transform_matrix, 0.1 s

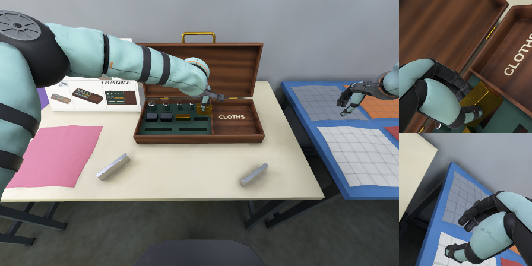R 518 -453 182, 1 0 -100, 94 -34 1, 32, tips 13 17 105, 18 62 105, 4 62 105. L 598 -21 121, 0 -1 -100, -97 22 0, 14, tips 13 -25 104, 18 -51 105, 3 -51 106. Base. Head 0 43. Camera 145 -2 517, 63 0 -78, 0 -100 0
right matrix: 0.340 0.940 0.005 0.518 0.940 -0.340 -0.003 -0.453 -0.001 0.006 -1.000 0.182; gripper: 0.032; thumb: 0.013 0.017 0.105; index: 0.018 0.062 0.105; middle: 0.004 0.062 0.105
left matrix: -0.224 -0.975 0.000 0.598 -0.975 0.224 -0.011 -0.021 0.010 -0.003 -1.000 0.121; gripper: 0.014; thumb: 0.013 -0.025 0.104; index: 0.018 -0.051 0.105; middle: 0.003 -0.051 0.106
base: 0.000 0.000 0.000
head: -0.001 0.751

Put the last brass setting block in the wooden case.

right matrix: 0.340 0.940 0.005 0.518 0.940 -0.340 -0.002 -0.453 0.000 0.006 -1.000 0.182; index: 0.018 0.061 0.105
left matrix: -0.086 -0.996 0.001 0.611 -0.996 0.086 -0.009 -0.014 0.009 -0.002 -1.000 0.121; gripper: 0.000; thumb: 0.017 -0.057 0.089; index: 0.016 -0.029 0.095; middle: 0.004 -0.039 0.100
